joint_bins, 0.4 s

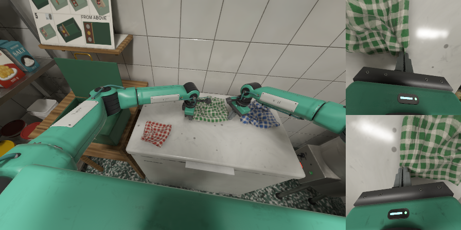R joints 77 41 -99 78 -86 70 -85, 650 -263 27, -9 15 -98, 87 50 0, 2. L joints 69 14 -88 79 -107 77 -31, 612 -26 27, 0 -11 -99, -99 11 -2, 2. Torso joints 719. Base. Head 9 52. Camera 133 10 653, 61 9 -79, 15 -99 0

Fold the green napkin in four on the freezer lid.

144 145 126 161 124 124 187 8 140 138 135 150 132 138 143 8 129 128 128 128 128 128
